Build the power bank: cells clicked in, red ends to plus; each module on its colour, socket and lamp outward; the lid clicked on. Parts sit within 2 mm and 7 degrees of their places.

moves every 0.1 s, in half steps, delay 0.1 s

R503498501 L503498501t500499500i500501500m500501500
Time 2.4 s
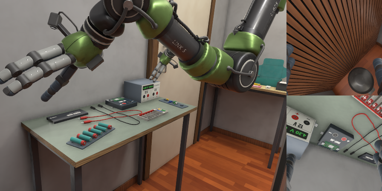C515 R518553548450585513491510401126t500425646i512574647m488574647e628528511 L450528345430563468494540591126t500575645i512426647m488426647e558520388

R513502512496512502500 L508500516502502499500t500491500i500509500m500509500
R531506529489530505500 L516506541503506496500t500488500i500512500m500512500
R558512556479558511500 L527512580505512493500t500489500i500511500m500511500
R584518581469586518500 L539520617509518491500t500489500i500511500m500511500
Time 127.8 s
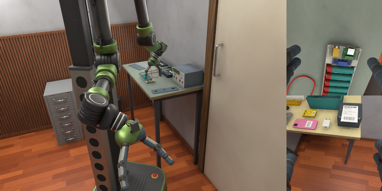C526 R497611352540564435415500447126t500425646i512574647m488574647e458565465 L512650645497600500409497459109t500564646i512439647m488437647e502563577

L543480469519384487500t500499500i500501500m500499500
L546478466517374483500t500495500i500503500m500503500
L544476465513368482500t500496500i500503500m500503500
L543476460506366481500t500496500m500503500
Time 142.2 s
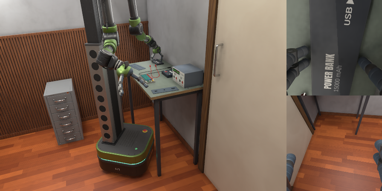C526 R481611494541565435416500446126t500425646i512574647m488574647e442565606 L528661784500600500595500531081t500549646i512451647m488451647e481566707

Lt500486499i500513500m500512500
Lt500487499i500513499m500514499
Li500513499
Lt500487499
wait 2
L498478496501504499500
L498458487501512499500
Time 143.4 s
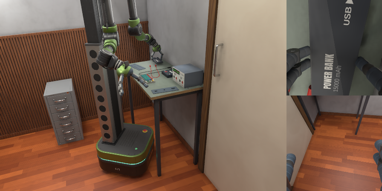C526 R481611494541564435416499446126t500425646i512574647m488574647e442565606 L528655779501600502598499517071t500543645i512455647m488455647e479567701

L502474341524628492500
L509476331526632491500
L514480328522632493500
L520484327517628496500
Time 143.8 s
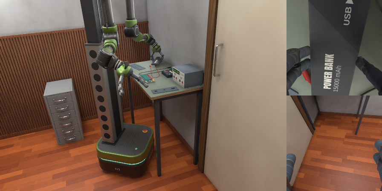C526 R481611494541565435416500446126t500425646i512574647m488574647e442565606 L528651756508599511589498455071t500543645i512455647m488455647e472567685

L524486329509624502500
L526486327503620508500
L523486327497616519500
L517486328493614526500
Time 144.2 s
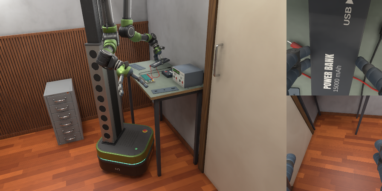C526 R481611493541565435416500446126t500425646i512574647m488574647e442565606 L532648729516598511540504409071t500543645i512455647m488455647e463565678

L505488330493612532500
L489490332495610533500
L461492336497606530500
L437494345498600523500
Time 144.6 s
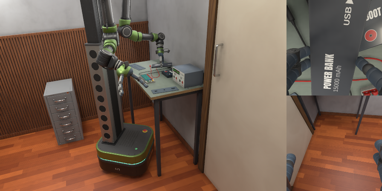C526 R481611493541565435416500446126t500425646i512574647m488574647e442565606 L534646702505600502480503402071t500543645i512455647m488455646e459565685

L407498361498592514500
L384502375497584506500
L364506392497576500500
L353510406497570495500
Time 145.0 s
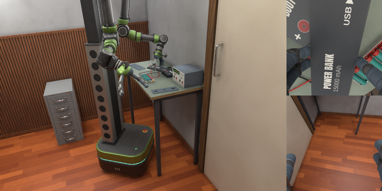C526 R481611493541565435416499446126t500425646i512574647m488574647e442565606 L524646681496600502438499422071t500543645i512455647m488455646e453564693

L350514419495562493500
L353516430494556495500
L375514445494546497500
L401512460496534499500
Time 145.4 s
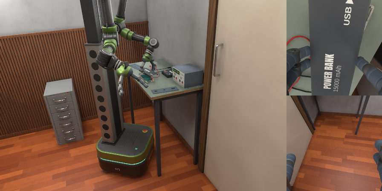C526 R481611493541565435416500446126t500425646i512574647m488574647e442565606 L499647664500600502411501454071t500543645i512455647m488455646e444560709

L436508475497520500500
hold
hold
hold
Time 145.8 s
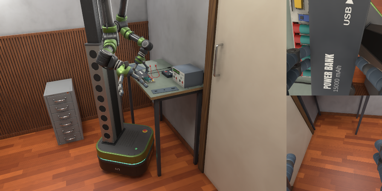C526 R481611494541565435416500446126t500425646i512574647m488574647e442565606 L487649659501600500405501468071t500543645i512455647m488455646e447558721

hold
hold
L526506507
L550514513
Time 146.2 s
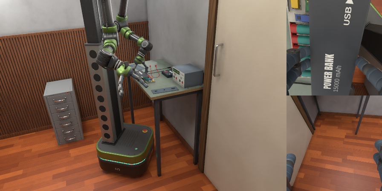C526 R481611493541565435416500446126t500425646i512574647m488574647e442565606 L486649659500600500405500468071t500543645i512455647m488455646e448558721

L572522519
L575528521
L559532518
L536534511
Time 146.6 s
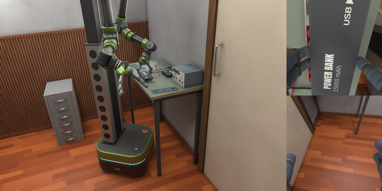C526 R481611493541565435416500446126t500425646i512574647m488574647e442565606 L495652661500600500405500468071t500543645i512455647m488455646e447561712

L514532505
L504528504
hold
hold
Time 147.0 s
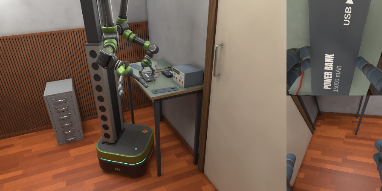C526 R481611493541565435416500446126t500425646i512574647m488574647e442565606 L499657663500600500405500468071t500543645i512455647m488455646e450562708

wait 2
Lt500482498i500515499m500515499
Lt500470493i500525496m500525496
L499502499t500461489i500532494m500532494
L500510500t500461488
L500518500t500461488i500533493m500533493
L500524500
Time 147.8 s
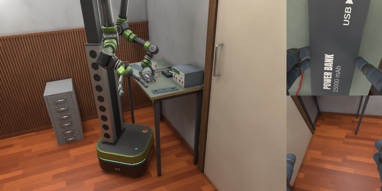C526 R481611493541565435416500446126t500425646i512574647m488574647e442565606 L499658663500600500405500468069t500542645i512456646m488456646e450562708

L500530500
L500528500
hold
hold
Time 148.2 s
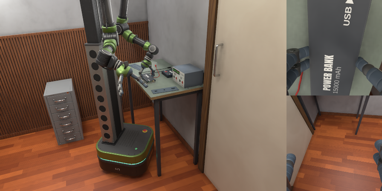C526 R481611494541564435416500446126t500425646i512574647m488574647e442565606 L499659663501600500405501468069t500542644i512456646m488456646e451562707

hold
L500514500
L500504500
L500494500
L500488500
L500486500
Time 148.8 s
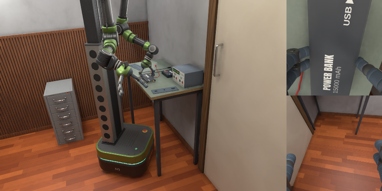C526 R481611493541564435416500446126t500425646i512574647m488574647e442565606 L499659663501600500405501468069t500542644i512456646m488456646e450563708

L500488500
hold
hold
hold
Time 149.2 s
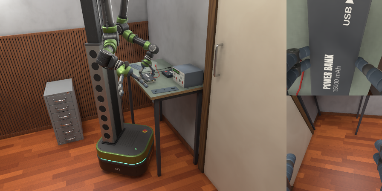C526 R481611493541565435416500446126t500425646i512574647m488574647e442565606 L499657662500600500405500468069t500542644i512456646m488456646e450562708

hold
L500504500
L500508500
L500508500
hold
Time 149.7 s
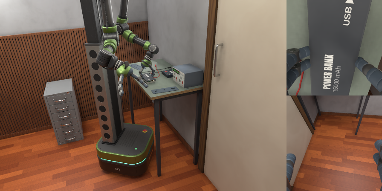C526 R481611493541565435416500446126t500425646i512574647m488574647e442565606 L499658662500600500405500468069t500542644i512456646m488456646e450562707

hold
L499500501
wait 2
Lt500480497i500517499m500517499
Lt500499500i500500501m500500501
Lt500501500i500499500m500499500
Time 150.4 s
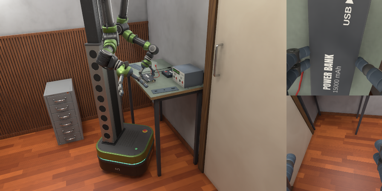C526 R481611493541565435416500446126t500425646i512574647m488574647e442565606 L499659662501600500405501468071t500543644i512455646m488455646e450562707

Lt500502500i500498500m500498500
Lt500503500i500497500m500497500
Lt500509500i500493500m500493500
Lt500513501i500490500m500490500
Lt500509501i500494500m500494500
Lt500504501i500498500m500498500
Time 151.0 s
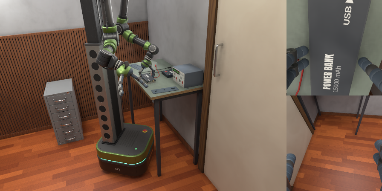C526 R481611493541565435416500446126t500425646i512574647m488574647e442565606 L499659663500600500405500468086t500552644i512448646m488448646e450562707

hold
L500488500
L500468500
L504446496493500493500
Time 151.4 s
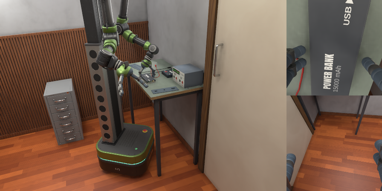C526 R481611493541565435416500446126t500425646i512574647m488574647e442565606 L499658663500600500405500468093t500556645i512446646m488446646e450562707

L512426487481500483500
L521412473463500470500
L530404463448500456500
L533408460443500452500
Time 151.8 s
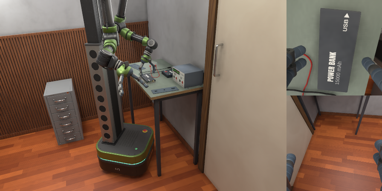C526 R481611493541565435416500446126t500425646i512574647m488574647e442565606 L502647660510599488406506468093t500556645i512446646m488446646e444560710

L531422466451500456500
L521444476464500468500
L512468487
hold
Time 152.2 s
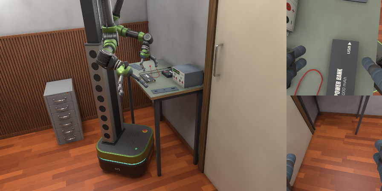C526 R481611493541564435416500446126t500425646i512574647m488574647e442565606 L507635654530588464408517465093t500556645i512446646m488446646e431554711

hold
L503498500499500499500
L500500500
hold
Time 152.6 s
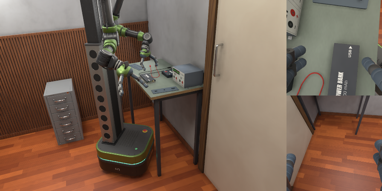C526 R481611493541565435416500446126t500425646i512574647m488574647e442565606 L507633653532587462408519464093t500556645i512446646m488446646e430553710

hold
hold
hold
hold
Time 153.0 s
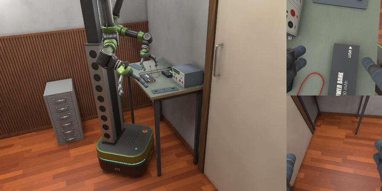C526 R481611493541565435416500446126t500425646i512574647m488574647e442565606 L507633653533587462408519464093t500556645i512446646m488446646e430553711

hold
hold
hold
hold
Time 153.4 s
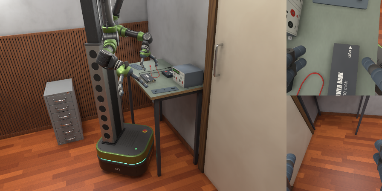C526 R481611493541565435416500446126t500425646i512574647m488574647e442565606 L507633653533587462408519464093t500556645i512446646m488446646e430553711

done
